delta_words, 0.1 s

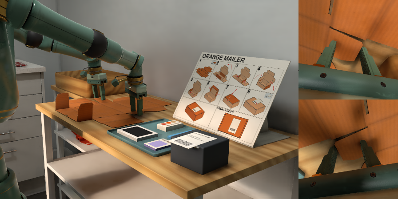R -53 353 1370, 4 99 11, -50 -8 86, 50. L -247 353 1636, 13 99 -1, -67 9 74, 50. Base. Camera 375, 0 22 98, 100 0 0

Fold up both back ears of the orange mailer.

R left 4 down 3 away 5 tipaway 0 L right 3 down 3 near 5 tipaway 0
